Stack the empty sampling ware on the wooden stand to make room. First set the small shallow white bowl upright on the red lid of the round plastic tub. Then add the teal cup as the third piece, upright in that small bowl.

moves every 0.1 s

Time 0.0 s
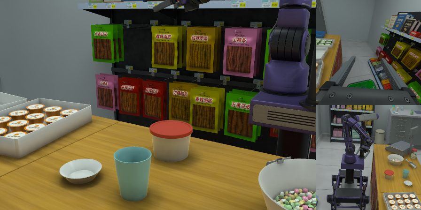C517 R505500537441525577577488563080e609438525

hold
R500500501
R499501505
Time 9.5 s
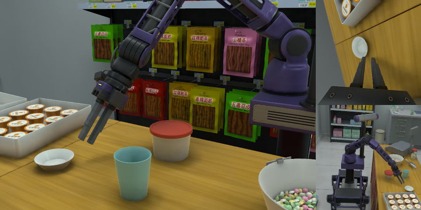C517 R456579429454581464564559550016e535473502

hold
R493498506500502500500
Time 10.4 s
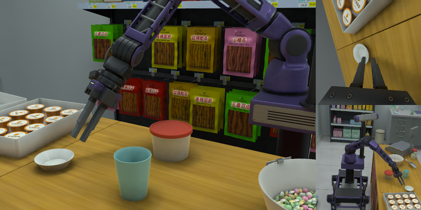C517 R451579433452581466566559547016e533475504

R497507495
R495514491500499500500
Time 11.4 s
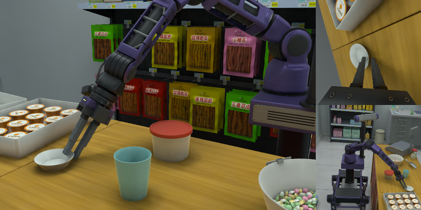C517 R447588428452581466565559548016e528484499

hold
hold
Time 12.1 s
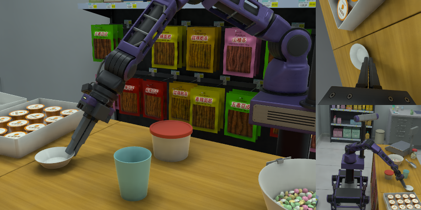C517 R447585428453581465565559548002e528483500

R514468504500494499500
R525466507501490499500
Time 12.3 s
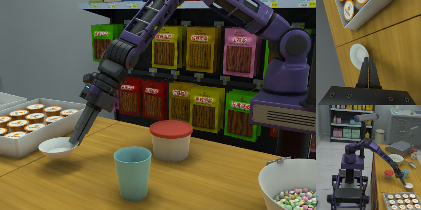C517 R451578429455581463563558552002e529480505

R536468510501487499500
R543476510501485498500
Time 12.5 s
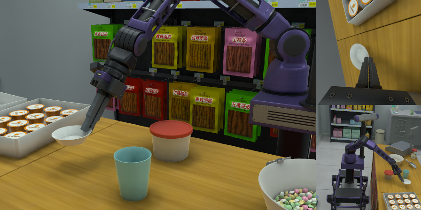C517 R459572431459582460558557558002e533474512

R547481512501484498500
R549484512501483499500
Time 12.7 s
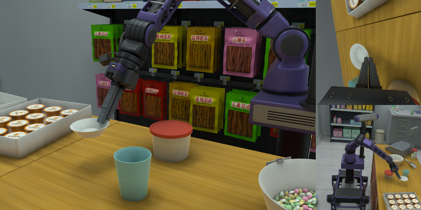C517 R469568434465583456551556565002e536471521

R550487512500482499500
R550488512500482499500
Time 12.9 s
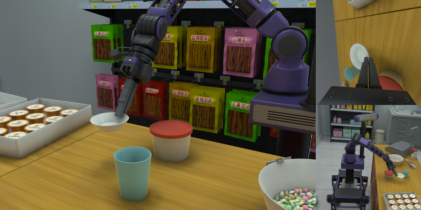C517 R480565437471583452542556571002e540468529

R550488513499483499500
R550488513499483500500e515506545
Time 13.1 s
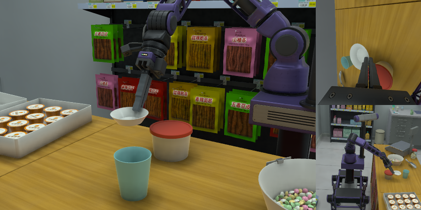C517 R490562440477582448533557576002e543468538

R548491513498484500500e514508542
R546494512498486500500e515507536
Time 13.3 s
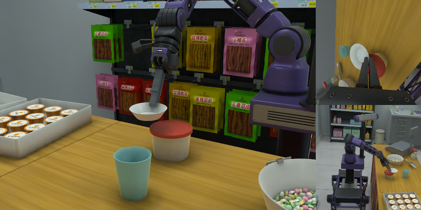C517 R500560443483582445524558578002e547469547

R540501510498490500500
R530507508499493499500
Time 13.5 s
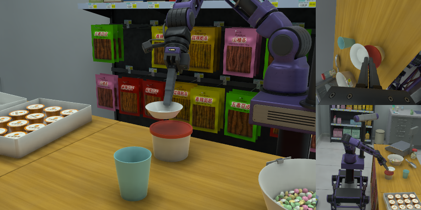C517 R508561445486581443518559579002e550469552

R517511504
R507511502500498500500
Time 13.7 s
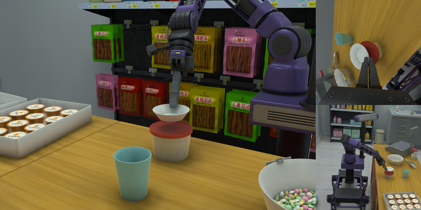C517 R511563446488581443517559579002e550470554

R502507501
R501502500
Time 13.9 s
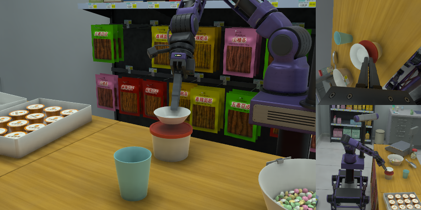C517 R511564446488581442516559579002e550471554

hold
hold
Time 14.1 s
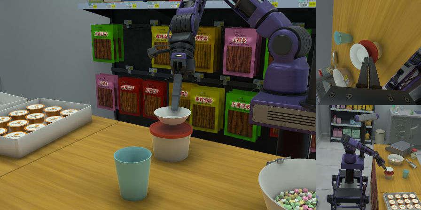C517 R512564446488581442516559579002e550470554

R498506499
R497512498500500501500
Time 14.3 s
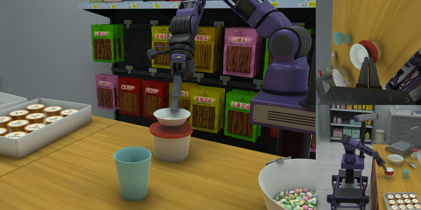C517 R511566446488581442516559579002e549471553

R498512498
R499507500
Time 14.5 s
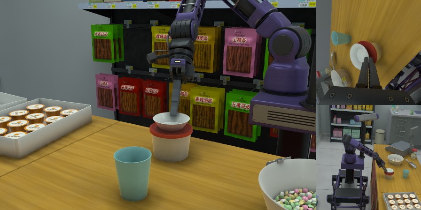C517 R511568445487581442516559579002e548471552

R499503500
hold
hold
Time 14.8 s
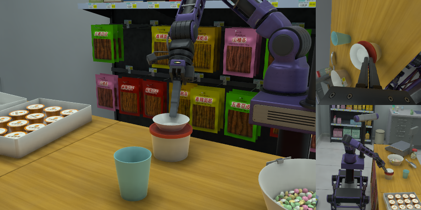C517 R511568445487581442516559579002e548471551

R500501500500500500510
R500501500500500500508
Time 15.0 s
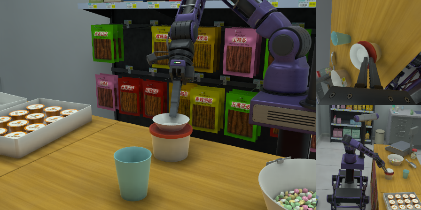C517 R511569445487580442516559579011e548471552

hold
R500500500
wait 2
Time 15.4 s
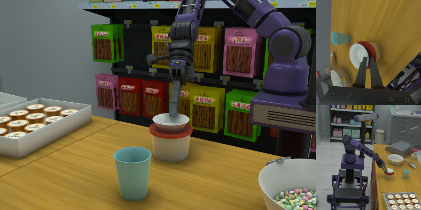C517 R511569445487581442516559579010e548471551

R502491506
R503482512
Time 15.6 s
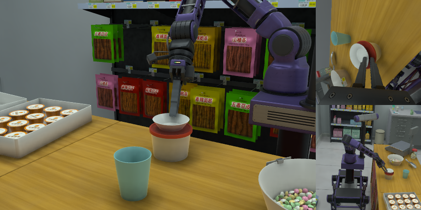C517 R511567446487581442516559579010e549471553

R502477511501499502500
R499477503503497503504
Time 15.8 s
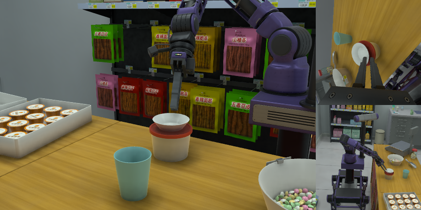C517 R511562449487581443515559579010e552470557

R491482485507495506500
R482489468509492508506
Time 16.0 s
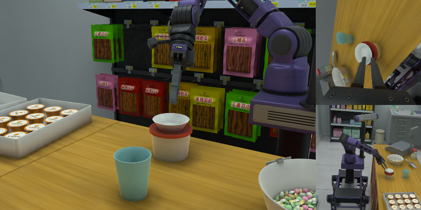C517 R510558447485583446510556582014e552468554

R479495459510491509500
R480497462511491510504
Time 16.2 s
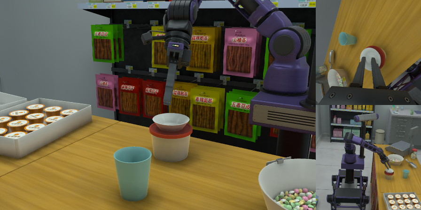C517 R505557438483585451500550587017e548466543

R482497463512490510500
R483498464512490509503
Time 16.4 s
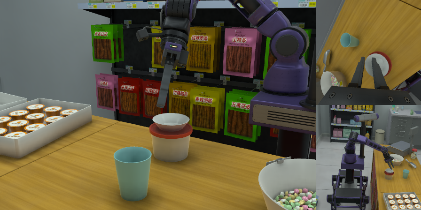C517 R502557430480588457490542590021e544465532

R483499464511490508500
R484500462511490508504
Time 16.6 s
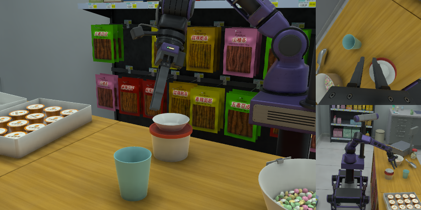C517 R498557422478590463481533592024e540466523

R482502461511490508500
R483504460511490507500
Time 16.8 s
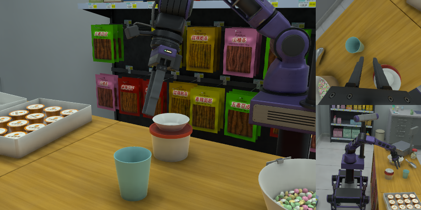C517 R495557414475592469472524593028e537469512

R485508466509492505500
R487511473507495504500
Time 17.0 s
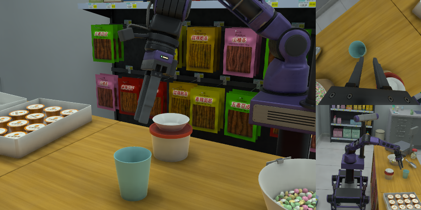C517 R492559406474593474465516592028e534473503

R490512483e491516479
R494511490501499501500
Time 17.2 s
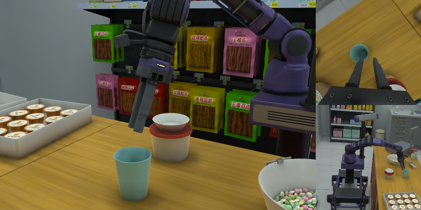C517 R489562401473593477463512592028e532477497

hold
R499502499
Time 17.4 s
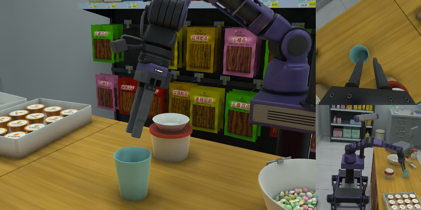C517 R489563401473593477462512592028e532478496

hold
hold
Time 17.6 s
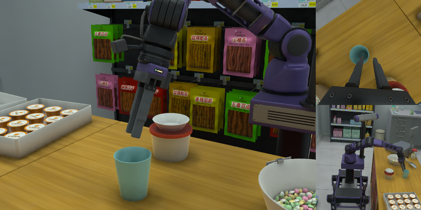C517 R489563401472593477462512592028e532478496

R498510498
R495521495499499500500
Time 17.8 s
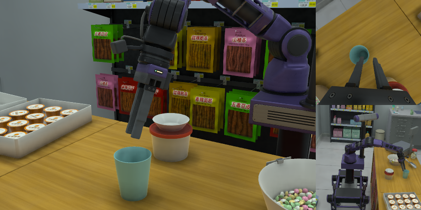C517 R488565400472593477462512592028e531479496

R493528493
R493526494
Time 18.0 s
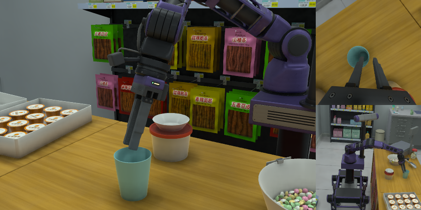C517 R487571399473593476462513591028e529483494

R494521495
R496514496
